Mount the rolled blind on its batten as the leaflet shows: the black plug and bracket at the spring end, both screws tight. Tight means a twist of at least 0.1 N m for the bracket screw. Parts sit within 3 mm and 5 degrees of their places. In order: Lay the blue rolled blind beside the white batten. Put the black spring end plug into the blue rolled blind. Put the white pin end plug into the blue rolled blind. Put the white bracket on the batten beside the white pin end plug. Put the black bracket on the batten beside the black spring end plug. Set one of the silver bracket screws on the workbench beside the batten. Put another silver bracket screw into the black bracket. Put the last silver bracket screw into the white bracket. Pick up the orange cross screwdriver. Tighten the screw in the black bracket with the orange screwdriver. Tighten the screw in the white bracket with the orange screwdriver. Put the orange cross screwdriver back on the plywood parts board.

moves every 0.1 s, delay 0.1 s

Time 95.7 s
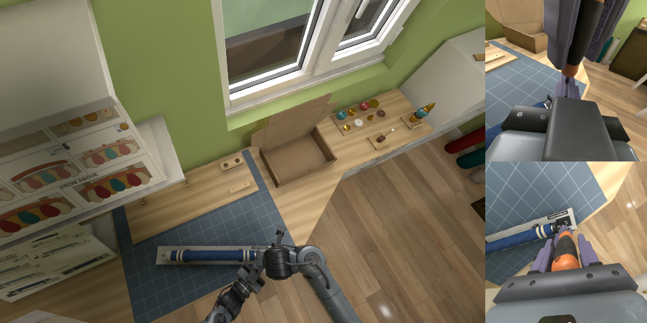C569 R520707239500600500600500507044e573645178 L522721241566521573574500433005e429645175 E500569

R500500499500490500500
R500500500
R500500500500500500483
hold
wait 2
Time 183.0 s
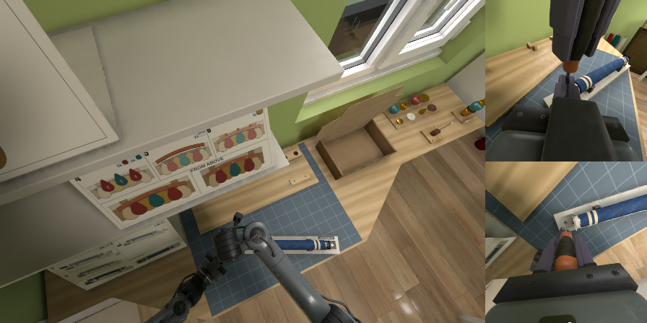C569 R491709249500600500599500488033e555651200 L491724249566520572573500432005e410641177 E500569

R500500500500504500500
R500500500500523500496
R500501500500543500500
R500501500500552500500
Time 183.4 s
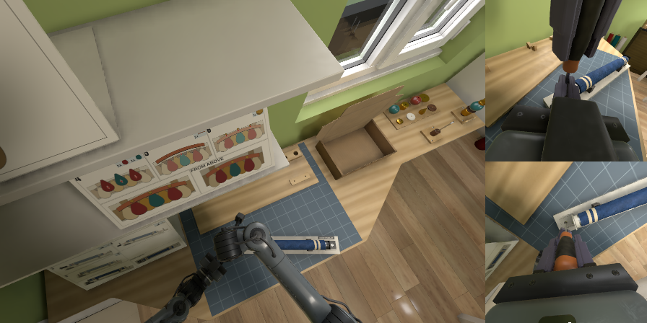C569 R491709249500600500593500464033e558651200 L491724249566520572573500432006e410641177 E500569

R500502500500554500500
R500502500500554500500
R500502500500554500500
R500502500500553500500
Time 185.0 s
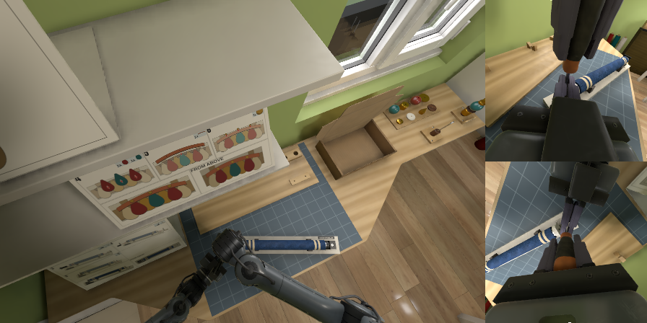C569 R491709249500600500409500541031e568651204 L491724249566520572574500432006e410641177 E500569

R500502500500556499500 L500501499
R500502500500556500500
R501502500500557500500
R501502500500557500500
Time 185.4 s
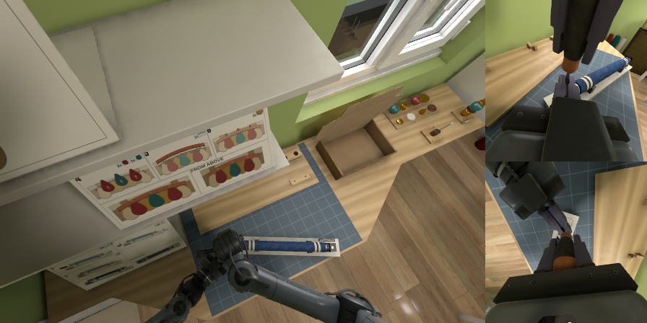C569 R491709249500600500476500597030e566651208 L491724249566520572574500432006e411641177 E500569

R501502500500554499500
R500502500500535499500
hold
hold
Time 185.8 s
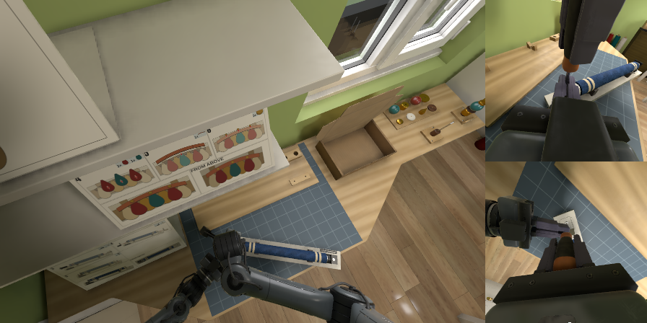C569 R491709249500600500534500594031e564651211 L491724249566520572574500432006e411641177 E500569

hold
R500500500500500500500
hold
hold
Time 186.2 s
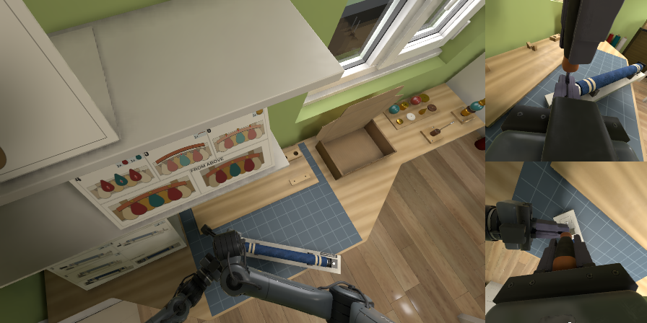C569 R491709249500600500536500593031e564651211 L491724249566520572574500432006e411641177 E500569

hold
R500500500500500500523 L500500499500500500490
hold
hold
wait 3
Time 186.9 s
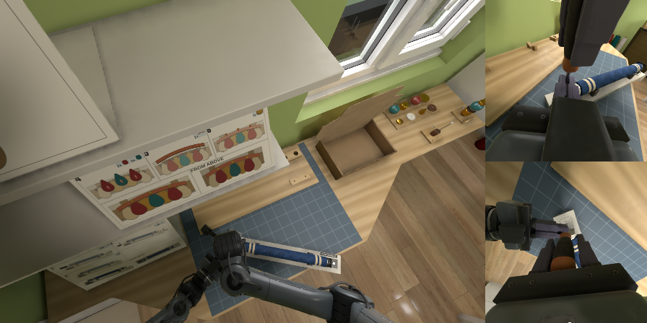C569 R491709249500600501536500593049e564651211 L491724249566520572574501432005e411641177 E500569

hold
hold
R500501500500478500490
R500501500500455500500
R501501499500447500500 L500500500
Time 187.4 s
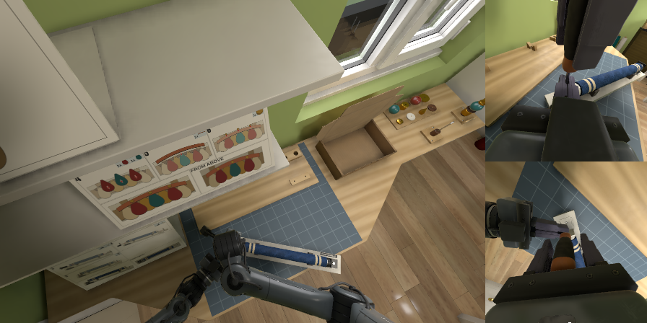C569 R491709249500600500523500597054e565651210 L491724249566520572574500432005e411641177 E500569

R500500500500447500500
R500499500500447500500
R500499500500447500500
R500500500500447500500
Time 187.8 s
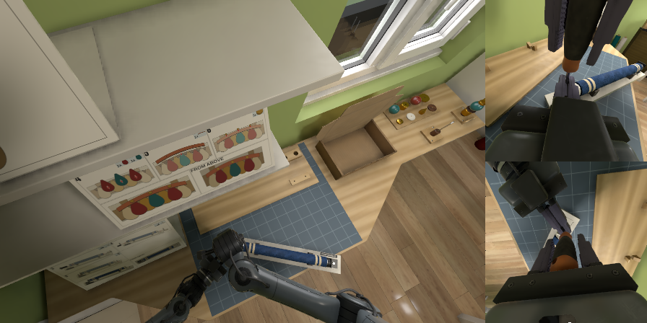C569 R491709249500600500444500583044e568651207 L491724249566520572574500432005e411641177 E500569

R500500499499450500500
R500500499499469500500
hold
hold
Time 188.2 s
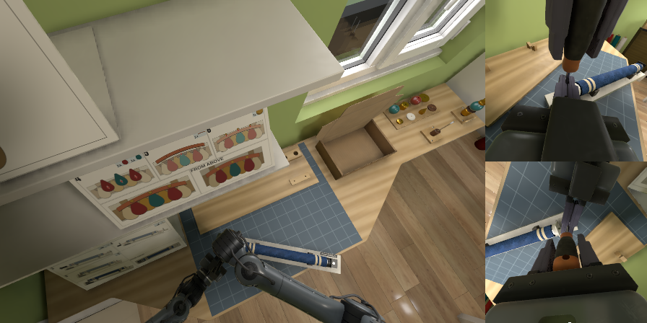C569 R491709249500600500404500529044e568651204 L491724249566520572574500432005e411641177 E500569

R500500500500501500486 L500500500500500500509
hold
hold
hold
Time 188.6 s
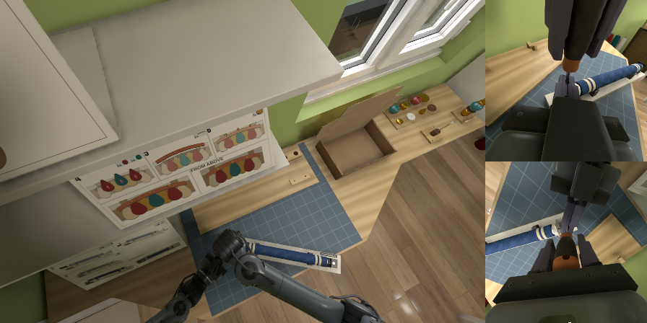C569 R491709249500600500404500529044e568651204 L491724249566520572574500432005e411641177 E500569

hold
hold
R500500500500503500500
R500500500500519500500
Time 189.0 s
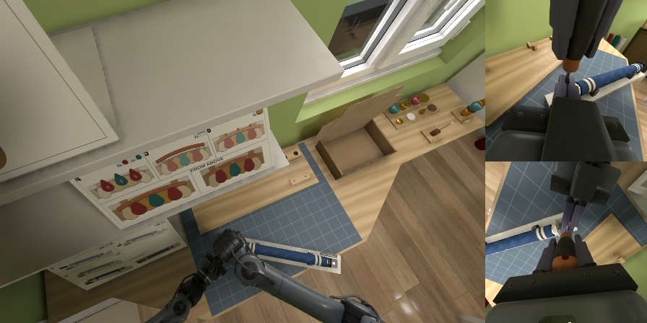C569 R491709249500600500404500530033e568651204 L491724249566520572574500432006e411641177 E500569

R500501500500536500495
R500501500500544500500
R500501500500546500500
R501501500500547499500
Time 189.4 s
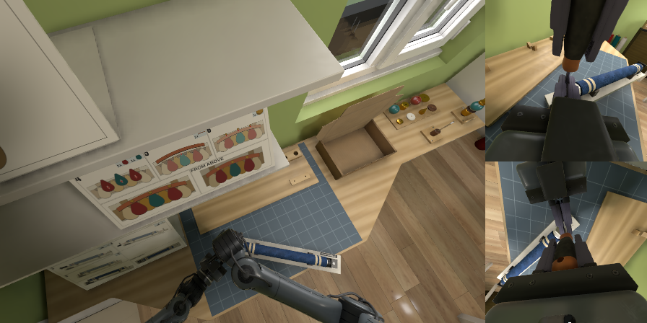C569 R491709249499600500440500580034e567651205 L491724249566520572574500432006e411641177 E500569

R501501500500547499500
R501501500500546500500
R501501500500542499506
R500501500500527499505
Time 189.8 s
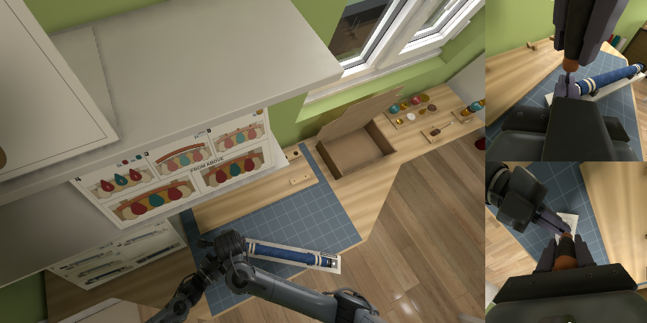C569 R491709249499600500496500600034e566651207 L491724249566520572573500432006e411641177 E500569

hold
hold
hold
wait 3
R500501500499500500522 L500500499500500500490
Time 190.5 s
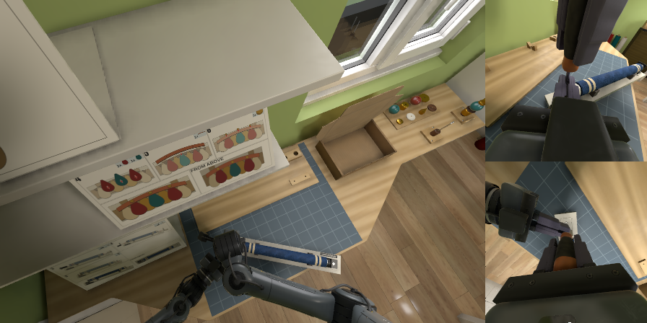C569 R491709249500600501512499599032e565651210 L491724249566520572574500432006e411641177 E500569

hold
hold
hold
R500500499
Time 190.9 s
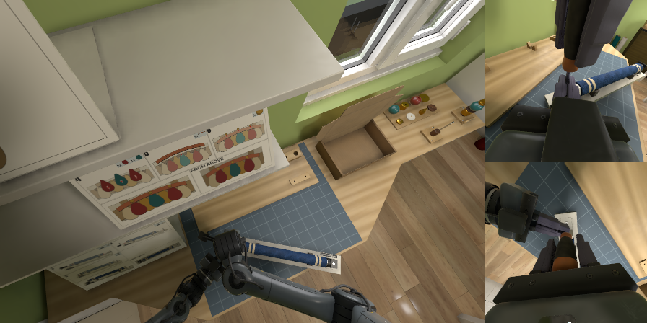C569 R491710249500600500512500599047e565651209 L491724249566520572574500432006e411641177 E500569

hold
hold
hold
R500499500500494500500 L500498500
R500497500500488500500 L500496500
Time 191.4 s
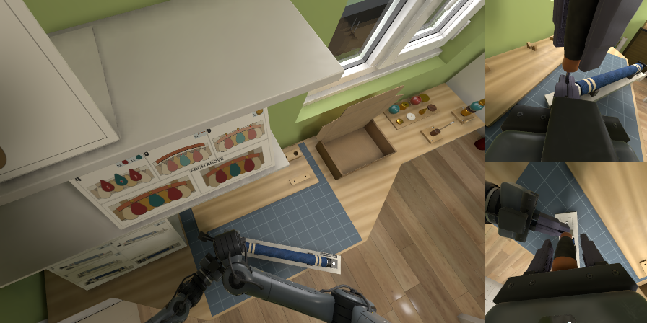C569 R491709249500600500511500599054e565651209 L491724249566520572574500432005e410641177 E500569

R500495500500480500500 L500492500
R500492501500472500500 L500491501
R500491500500463500500 L500490500
R500489500500457500500 L500489500
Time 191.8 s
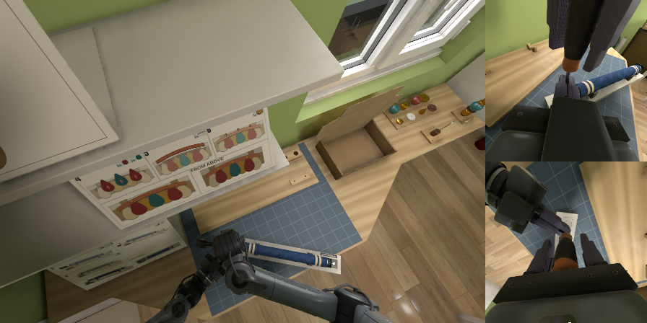C569 R491707249500600500482500598054e567651210 L491721249566520572574500432005e409640176 E500569

R500488499500454500500 L500489500
R500488500500452500500 L500489500
R500488500500452500500 L500489500
R500488500500452500500 L499489500
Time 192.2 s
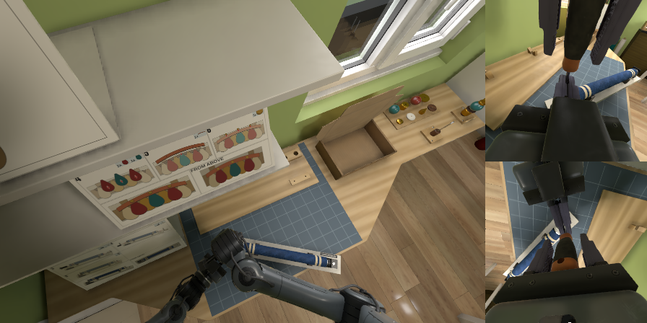C569 R491702249500600500422500563054e570651209 L492716249566520572574500432005e406638175 E500569

R500488500500453500500 L500489500
R500489500499455500500 L500490500
R500490500499462500500 L500491500
R499492500500470500500 L500491501
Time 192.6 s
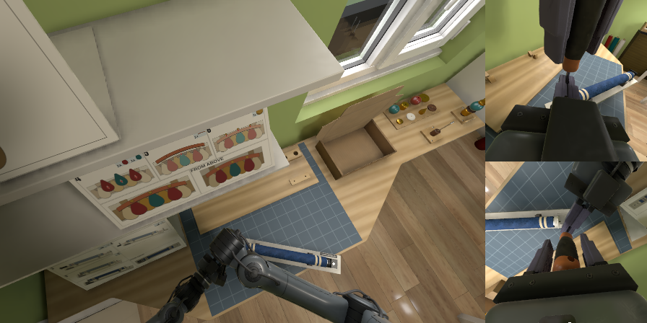C569 R491697249500600500400500496054e570651206 L492712249566521572574500432005e403636173 E500569

R500495500500479500500 L500493501
R501497499500487500500 L500495501
R502498496500494500500 L498498504
R503500492 L496499508
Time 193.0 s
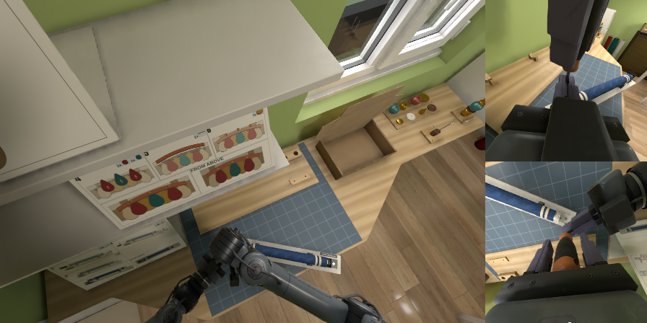C569 R491694248500600500408500461054e570651204 L491709249566520572574500432005e401635173 E500569

R506501486 L495500511
R509500480 L495500512
R513500474500501500500 L496500511498499499500
R517502472501503501540 L496500510495498497500
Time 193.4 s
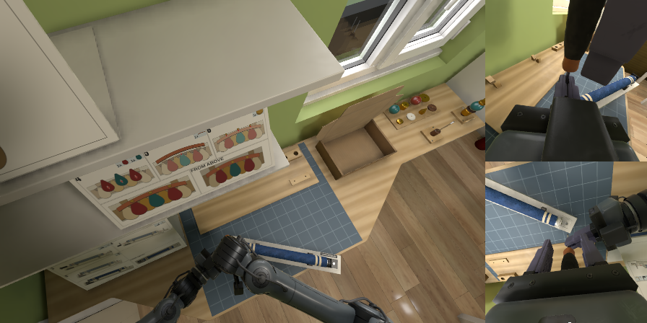C569 R494694241500600500408500461054e577650201 L489709254566520572574500432005e401635175 E500569

R524505475501508503500 L498501509489495493500
R531508480502513505500 L499503509483492489500
R535511488503517507500 L501504507478490484500
R537512497504521509500 L500504509474488482500
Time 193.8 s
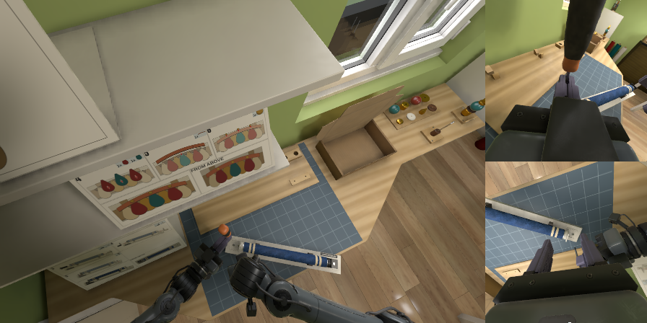C569 R504696232496600503404497471059e590646198 L488709258563526573577482439005e402636174 E500569

R536512501504522510500 L500504509471487481500
R536512502504522509500 L500504508470487480500
R537512502504522508500e510469438 L500505507470487480500
R539513503504523507500e506468445 L501505508470486481500
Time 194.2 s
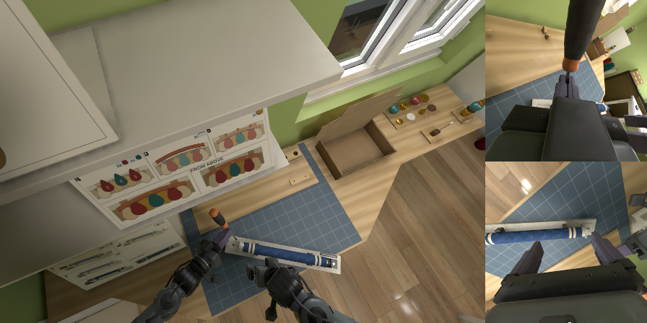C569 R522702231483598513402482507094e605631172 L488712262558542570573435478005e407636169 E500569

R541514502502523506500e510470464 L502504509471486481500
R541513502501524506500e513474478 L501504508471486481500
R540512502500525505500 L501503509471485481500
R539513501499525503500 L501504509470484482500
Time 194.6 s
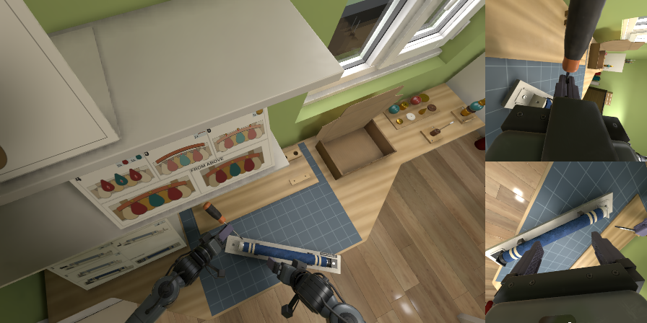C569 R540708232480595522413472541094e610620159 L489714266558555560550417527005e411638170 E500569

R540513501497525502500 L502505509470482484500e512508509
R540513500496526502500 L501505511470481486500e514509511
R539512500495526501500 L501505512470480489500
R537512499494526500500 L501506513470479492500
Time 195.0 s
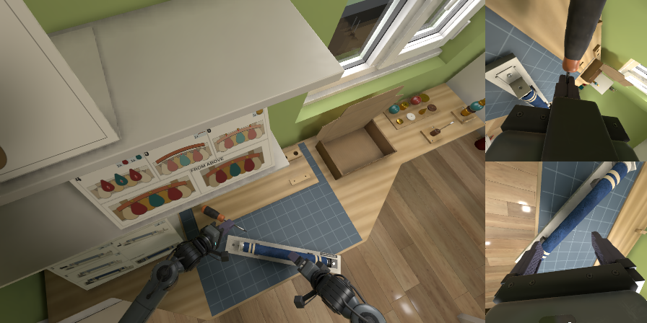C569 R555713232485596525433472569094e610615155 L490716269558565550521429568005e416641173 E500569

R537512499492526500500 L500507515470477498500
R536512499491525500500 L499508516471477505500
R536511499492525499500e490509500 L499509517473477511500
R535511498491525499500e486513501 L497511517474478516500e531512537
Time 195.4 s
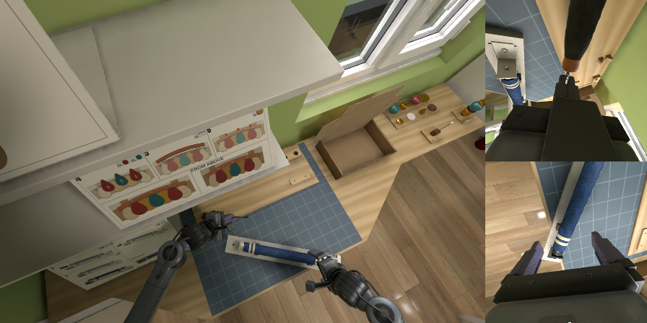C569 R572718231493598518466481592094e606616152 L490719276545582534490467594005e429647180 E500569

R533511498491524499500e478518501 L496517517475480516500e523510547
R529510499492522499500e478519504 L496523518479483515500
R524509498493518499500 L495530515487490510500
R520507499495514499500 L495533511495496504500
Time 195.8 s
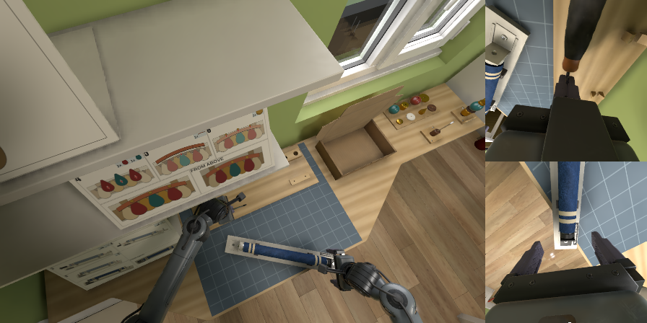C569 R586723230499600507501493600094e598623153 L488727283517598510465497593005e441651199 E500569

R513505499496510500500 L496528507499499501500
R508503499497507500500 L497518505
R505501500 L499508503
hold
